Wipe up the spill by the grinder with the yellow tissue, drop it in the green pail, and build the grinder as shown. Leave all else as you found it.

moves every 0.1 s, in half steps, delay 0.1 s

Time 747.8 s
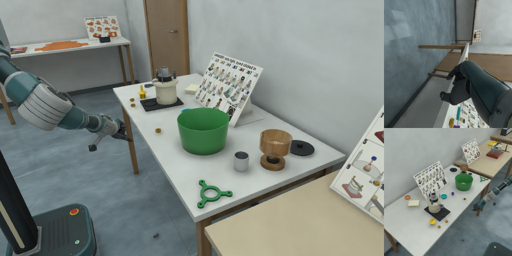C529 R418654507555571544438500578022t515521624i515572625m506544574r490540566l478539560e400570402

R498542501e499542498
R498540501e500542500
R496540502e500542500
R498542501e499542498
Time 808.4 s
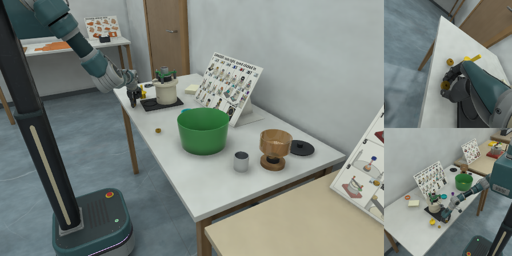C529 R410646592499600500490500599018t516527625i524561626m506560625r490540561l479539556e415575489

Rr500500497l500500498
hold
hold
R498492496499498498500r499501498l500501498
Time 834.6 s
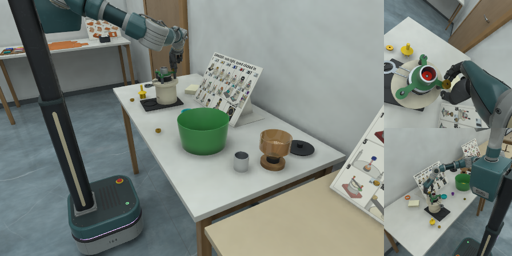C529 R472601606501600499469501595031t515524624i524570625m506570625r490540566l478539560e461540506

R497498504502408504500t500506500i500494500m500493500
R496498502501420502500t500512500i500489500m500489500
R498498501500450500500t500510500m500494500
Rt501500500i499499500m500498499
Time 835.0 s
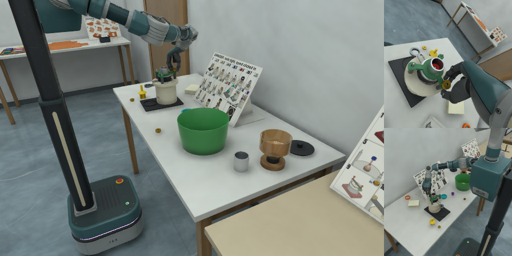C529 R472601607500600501415500553020t515529625i525564626m506564626r490540566l478539560e459537526

R498500496499518498500t501508497i498497498m500495497r500500499l501500499e506500486
R496500497499546498500t502516494i498493497m499491496r500500497l501500497
R496500497499572498500t502521492i498490496m499489495
R497500499499592498500t503519493i499490497r500500497l501501497
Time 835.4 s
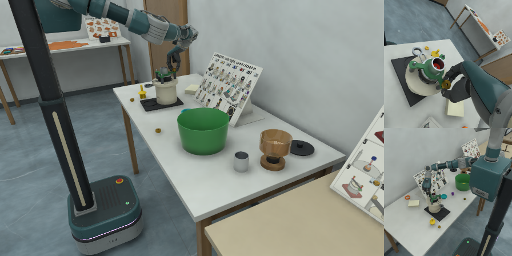C529 R472601606501600500426501567018t514531624i524564625m506564626r490540564l479539558e460539517

R497500499500598500500t503519494i499489497m500488495r500500497l501501497e507504420
R496500500500590500500e501502436
R496500500499584498500r500500497l500500498
R496500500499582498500e490518467
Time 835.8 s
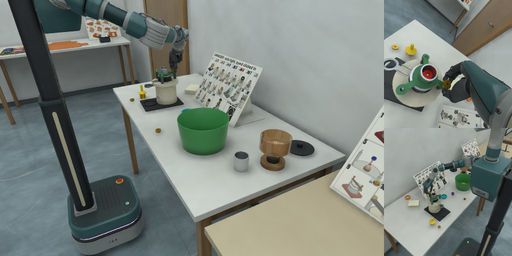C529 R472601606500600499482501598017t514531624i525563625m506564625r490540561l479540555e461540503

R496500500501582497500r500501497l500500498
R496500500501584497500
R496500502501594497500
R497500504498602496500r500501498l500501499
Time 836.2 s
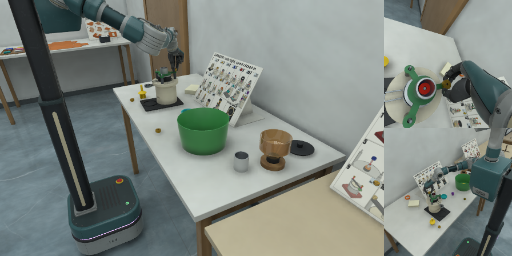C529 R472600606500600500540500591017t515531624i525563625m507564625r490541558l479540552e457547502

R497500504498606496500
R497500504500610496500
R497498504500612496500
R499498503500608496500t503520493r500502499l500501499e456526594
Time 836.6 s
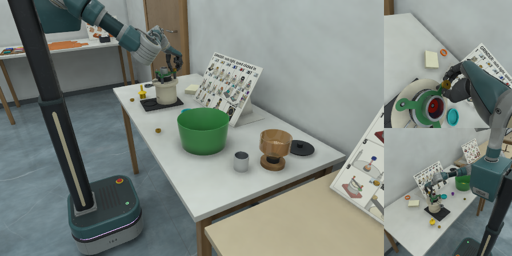C529 R472601607499600500593500538017t514530624i525563625m507563625r490542557l478541552e447558515

R499498503498592496500
R499498503498572496500
R499498503499542498500
hold
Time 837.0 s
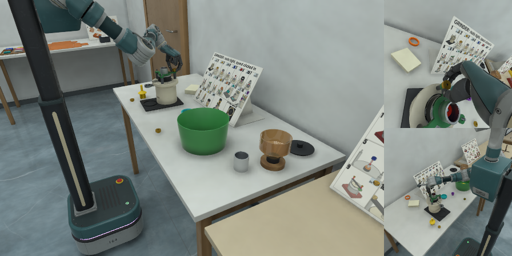C529 R472601607500600500598500479017t513530624i524562625m507563625r490543556l478542551e441560529

R498498501501504497500
Rt505521493i498492497m499490496
hold
R498498501500500500500t504515495i498494498m500493497
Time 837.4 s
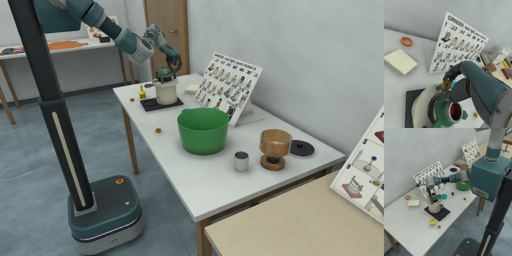C529 R472601607500600500597500476017t514530624i524562625m506563625r490543556l478542551e441560530

Rt501504499i500498500m500498499
R499496503500498500500t500499500i501500500m501500500
R499496503500492500500t500499500i501501500m500501500
R496498502500484500500t500499500i500502500m500502500
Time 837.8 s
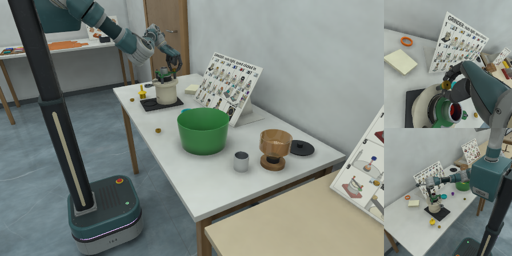C529 R472601607500600500597500476020t514528624i525563625m506564625r490543556l478542551e441560529

R496500500500462500500t500499500i500503500m500503500
R497500499500440500500t500496500i500505500m500505500r500499502l500499501e532490443
R499500498501416502500t501496500i499505500m500505499r500498504l500499504
R499498498501402502500m500503499r500497505l501498506
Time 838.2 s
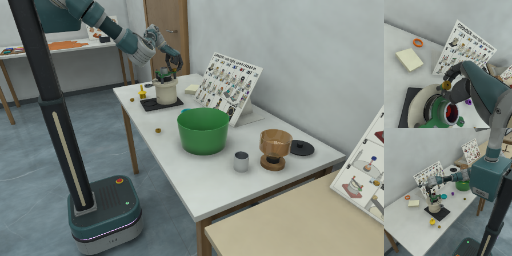C529 R472600607501600500600499510027t513525624i525567625m506568626r490543557l478541551e447558518

R496500497501396502500t501499500m500501500r500499506l500500504e542462416
R496500497502394504500t501500500l500500503
R497498499500392504500r500501503l500500502
R497498499502394504500r500500502
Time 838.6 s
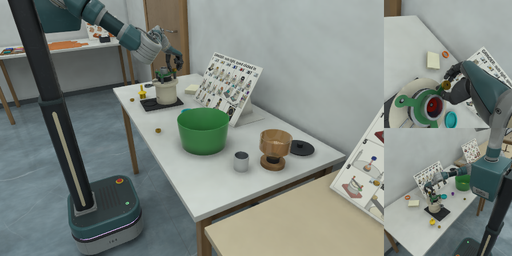C529 R472601606500600499565501576031t515524624i524570625m506570625r490541563l478540557e455549503

R500498500502404504500l501500501
R500498500502414504500r500499502l501500501e531448500
R500496500504418503500
R500496500503420501500l500499501e515474530
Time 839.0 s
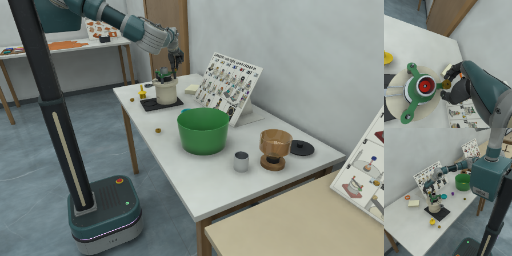C529 R472601606500600499510501599031t515524624i524570625m506570625r490541565l479540558e460541502

R499498503501420502500
R499498503501414502500
R496498502502406504500t500501500m500499500
R496498502501408502500t500506500i500494500m500493500
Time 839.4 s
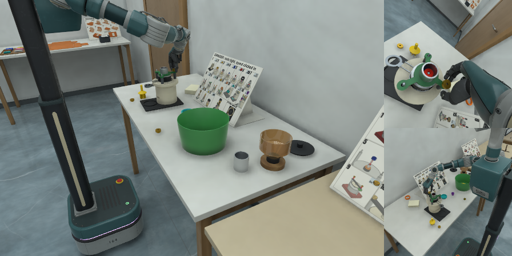C529 R472601606501600500446501584031t515524624i524570625m506570625r490540566l479539559e461538514

R498498501501420502500t500512500i500489500m500488500
R498498501500450500500t500504499i500499500m500498499
Rt501509497i499497498m500497497r500500498l500500498
R498500496499516498500t501517494i498493497m499494496r500500497l501500497e506498486
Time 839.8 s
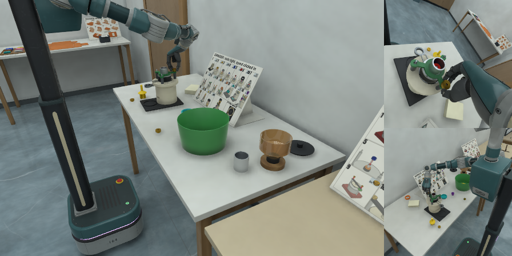C529 R472601607500600500413500550021t515529624i524565626m506565625r490540566l479539559e460536526

R496500497499546498500t501519494i499491497m499492497
R497500499499572498500i499490497m500491497r500500497l501501497
R496498500499588498500m500490497r500500497
R496498500500592500500t503517495l500500498
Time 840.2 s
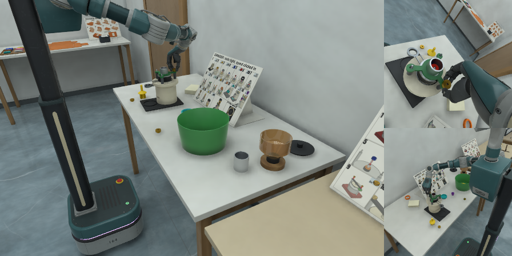C529 R472601606500600500438501578018t514532623i524565625m506565625r491540562l479540555e462538512

R496500502500588500500t504517495r500500497l500500498
R498500501499582498500
R496500502500578496500t504517494r499501497l500501498
R496500502501578497500e488522481
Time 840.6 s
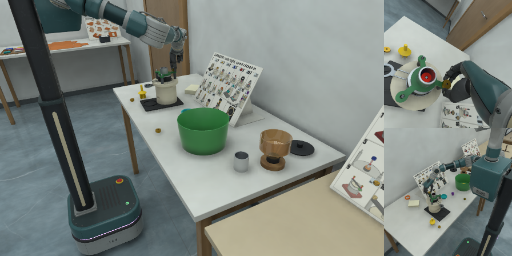C529 R472601606500600499488501599018t514532624i524564624m506564625r491540559l479540553e462538504

R496500502499578498500
R496500502499588498500i498491498r500501499l500501499
R497500504501598497500
R497500504501604497500
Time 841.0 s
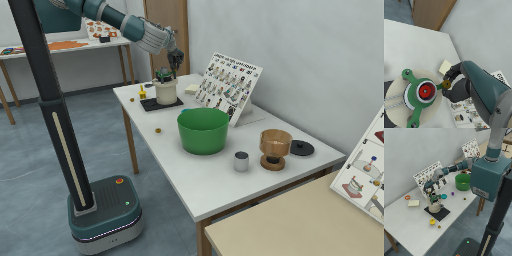C529 R472600606500600500552500585018t515531624i524564625m506564625r490541557l478541552e457547503

R499500503498608496500t503518494m500492497r500501499
R500500504498610496500e460540585
R500498504498608496500
R499498503498596496500
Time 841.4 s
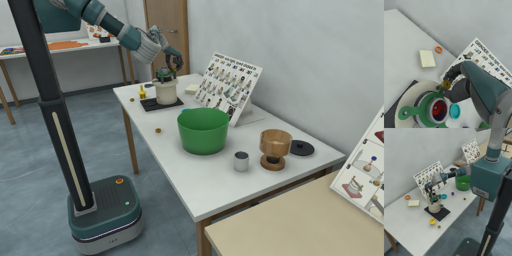C529 R472601607500600501597500524018t514530624i524563625m506563625r490542556l478542551e448556519

R499498503497580499500
R499498503497550499500
R498498501497522499500
hold
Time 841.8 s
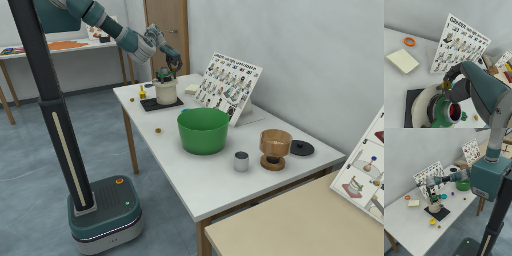C529 R472601607500600500597500476018t514530624i524563625m506564625r490542556l478542551e442559529

hold
R500498500500498500500t503512497i499495499m500495498
R501498502500496500500t500502500i500499500m500499500
R498498501500492500500t500499500i500501500m500501500e509492495
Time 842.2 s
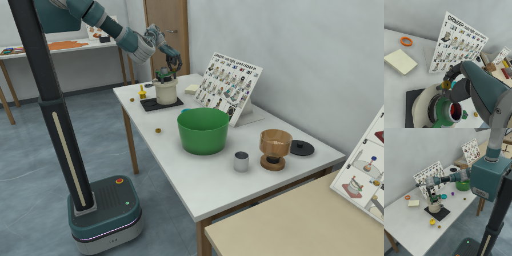C529 R472601607500600500597500476018t514530624i524563625m506564625r490542556l478542551e443559529

R498498501500486500500t500499500i500502500m500502500
R498498501500466500500t500499500i500502500m500502500
R497500499499442503500t500499500i500503500m500503500
R499500498499418503500t500498500i500503500m500503500e539482426
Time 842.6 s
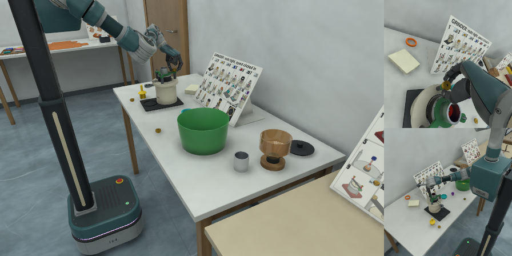C529 R472600607500600500600500494023t513527624i524565625m506566625r490542556l478542551e446557523

R496500497501402502500t500498499
R496500497501394502500
R496500497501392502500m500501500r500500501l500500501e541454426
R496498500502394504500t501499500i500501500r500500503
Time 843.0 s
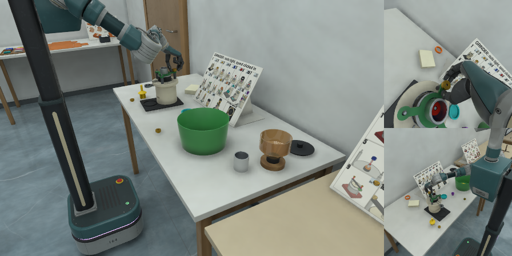C529 R472600607500600499586500552028t513525624i524568625m506569625r490542556l478542551e452553510

R498498501502398504500t501499501m500501500r500499503l501498505
R498498501502406504500t501499501i500501500r500498507l500499503
R500498500502416504500i500501500l501497504
R498498501502420504500t501500500l501498503e524452512
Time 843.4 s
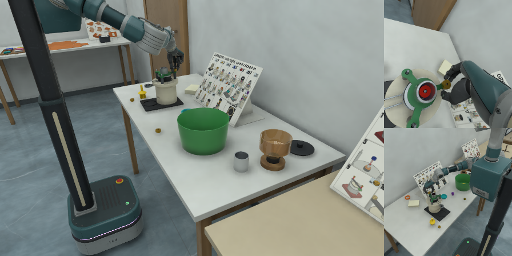C529 R472600606501600499521501598030t514524624i524569625m506570625r490540562l478540555e461540502

R500498500501422502500r500500502
R501496502501424502500r500500502l500500502
R496498502502420504500
R496498502502410504500
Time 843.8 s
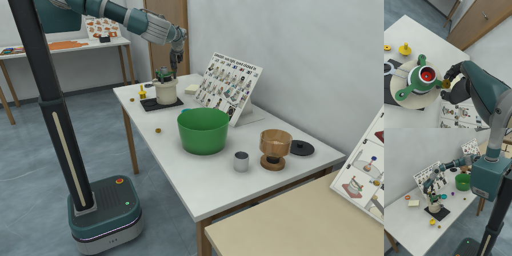C529 R472601606501600499466501594030t515524624i524569625m506570625r490540566l479538558e463536509

R496500502501406502500t500504500i500496500m500496500l500501501
R497498504501414502500t500510500i500491500m500490500
R496498502501436502500t500502500i500499500m500499500
R497498499500468500500t501506498i499498499m500498498r500501498l500500499
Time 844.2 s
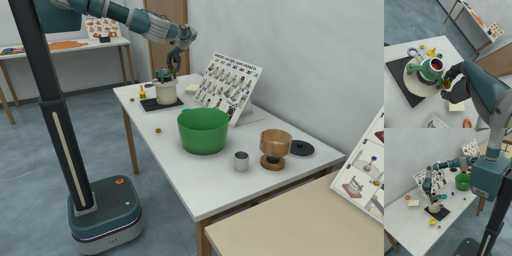C529 R472601607500600500417500556021t515529625i524565626m506565626r490540566l479539559e460536525

R498500496499502498500t501513495i499495498m500496497r500500497l500500497e503492501
R498500496499536498500t502519494i499491498m500492497r500500497l501500497
R497498499499562498500i499492498r500500497
R496500500499582498500t503517495i499490497m499490497r500500497l501501498
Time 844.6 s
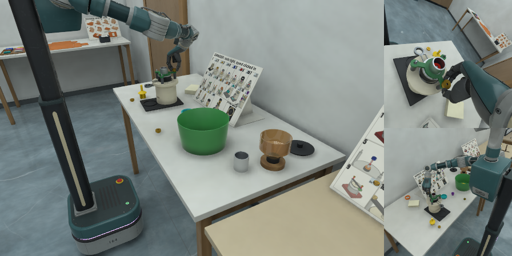C529 R472601606500600500423500563019t514531623i524565625m506565624r490540563l479539557e462536519

R496500500499592498500r500500497l501501498
R496500500499590498500t503517495r500500497l500500498e509490433
R496500500499582498500i498490497r500500497l500500498e504494451
R497500499499578498500
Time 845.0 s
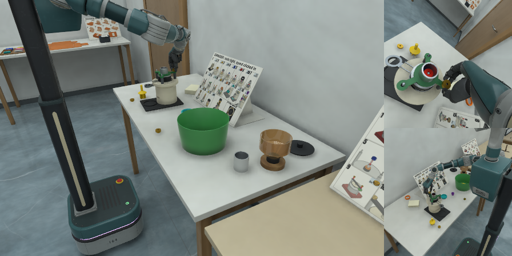C529 R472601606500600499474501597018t514532623i524565625m505564624r490540560l479540554e463535505

R496500500501576497500r500501498l500501498
R496500500501576497500
R496500502501580497500
R497500504501590497500t504517494i498489497r499501499l500501499
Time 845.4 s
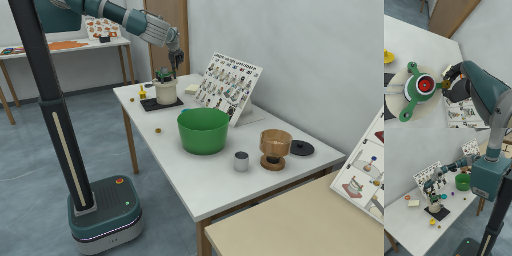C529 R472600606500600499528501596017t514532624i524565625m505563624r491541557l479541552e461539501

R497500504501600497500
R497500504500608496500
R498498505498610496500m500493497r500501499
R498498505498610496500
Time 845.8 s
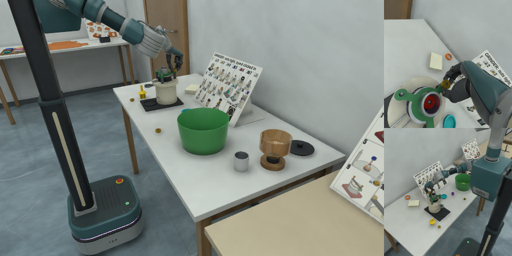C529 R472600606500600500585500553017t516531624i523565625m505562624r490542557l478542551e454551511

R498498505498604496500e459530592
R500498504500592496500t503520494i499491498m501494498r500501499
R499498503500570496500
R499498503499538498500
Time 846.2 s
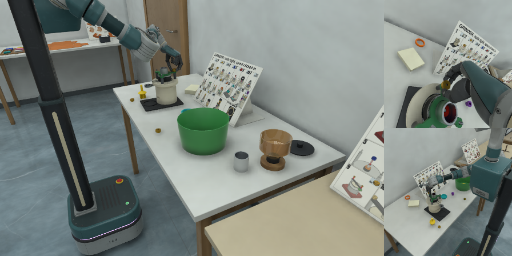C529 R472601607500600500599500486018t514530624i524563625m506562624r490543556l478542551e446556527

hold
hold
Rt503513496i499495498m500495498
Rt501503500i500499500m500499500
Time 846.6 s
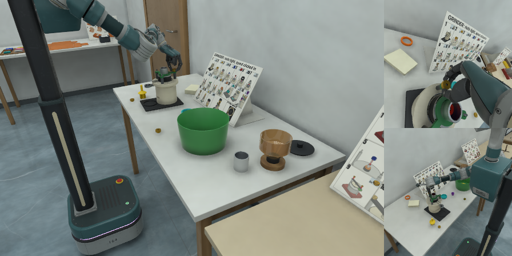C529 R472601607500600500597500476018t514530624i524563625m507563625r490543556l478542551e445556529

R500498504500494500500t500499500i500501500m500501500
R499498503500486500500t500499500i500502500m500502500
R498498501500464500500t500499500i500502500m500502500e519490468
R498498501500442500500t500499500i500503500m500502500
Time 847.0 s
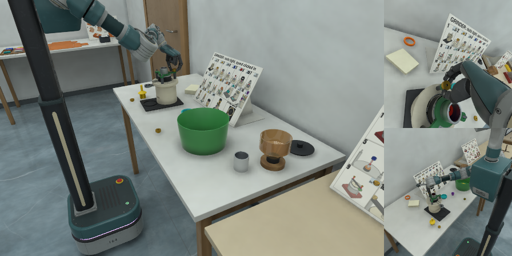C529 R472601607500600500599500488023t513527624i524565625m507565625r490543556l478542551e447555526

R497498499501418502500t501496500i500504500m500504500r500499502l500499501
R496500497501402502500t501496500m500504500r500498506l500499504e542470414
R496500497501394502500r500499504l500499503
R497498499502394504500t501499500r500497504l501499505
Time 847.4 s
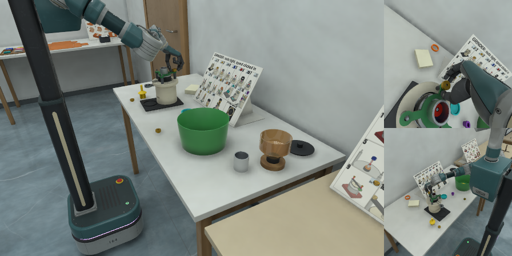C529 R472600607500600499586500552031t514523624i524569625m507569625r490541560l478541554e455550510

R496498500502396504500t501500500r500499505l500500503e535448442
R498498501502400504500l500500503
R500498500502408504500r500501503l500500502
R500498500504418503500r500500502
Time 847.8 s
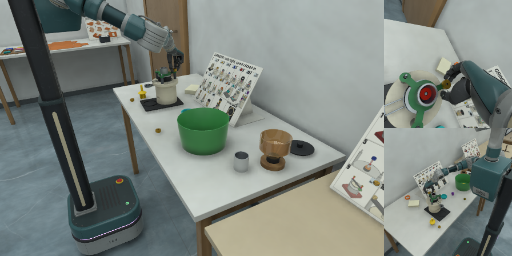C529 R472601606500600498530502595031t515523624i524569625m506569625r490540565l478540558e461539502

R498498501504424503500r500500501e521456510
R500498500503426501500
R501496502503426501500l500499501
R496498502501422502500
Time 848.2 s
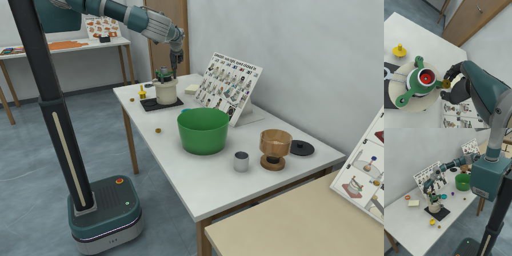C529 R472601606501600499477501597031t515523624i524569625m506569625r490540566l478540559e464533505

R496498502501412502500l501499501
R497498504501406502500t500503500i500498500m500497500
R497498504501412502500t500509500i500492500m500492500
R497498504501428502500t500505500i500496500m500497500
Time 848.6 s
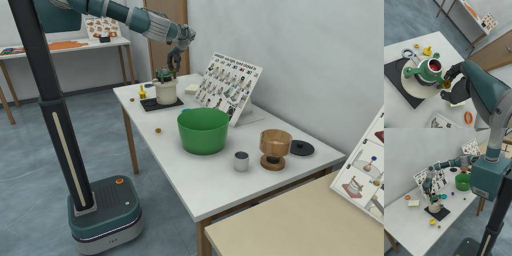C529 R472601606500600500424500564025t515526624i524567625m506567625r490540566l479539560e462535520

R498498501500460500500t500506498i499498499m500498499r500500499l500500499
R498500496499492498500t501511496i499496498m500497497r500500497l500500498e501492515
R498500496499526498500t502518493i498492497m499493496l501500497e510496475
R497498499499554498500t502516495i499491498r500500497
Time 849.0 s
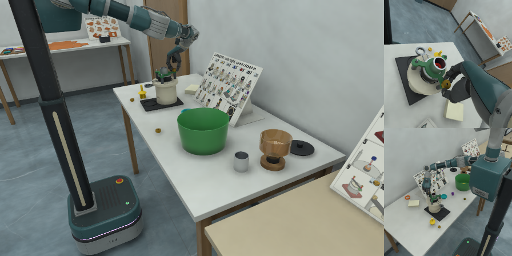C529 R472601606500600500417500556018t515532623i524566625m506565624r490540564l479539558e462533524

R496498500499578498500t502516495i499490497m499491497r500500497l501501497
R496498500499592498500r500500497
R497498499499590498500i498490497r500500497l500500498
R497498499499580498500t502516495r500500497l500500498
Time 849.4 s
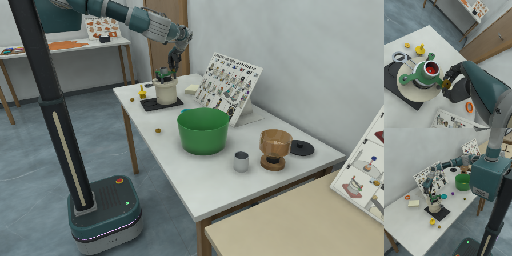C529 R472601606500600499463501593017t515532623i524565625m505564624r491540560l479540555e464534508

R498498501501576497500
R498500501501574497500r500501498l500501498
R498498501502572499500
R496498502502570499500
